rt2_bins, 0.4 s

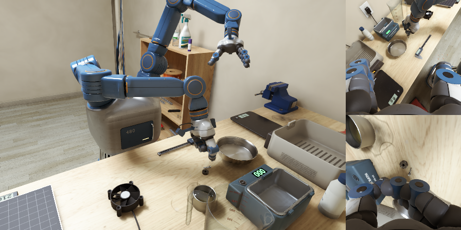R 637 25 70, 39 6 -92, -90 25 -36, 0, tips 0 -34 116, 15 -19 88, -15 -8 108. L 444 288 303, 53 -52 -67, -78 -62 -14, 115, tips 0 72 116, 15 -71 117, -15 -71 117. Camera 1033 -416 495, -72 53 -46, 57 82 6

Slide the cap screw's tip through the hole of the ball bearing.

0 122 131 129 104 116 178 255 128 128 128 128 128 128 128 128 128 128 128 128 128 128 128 0 128 128 128 128 128 128 128 128 128
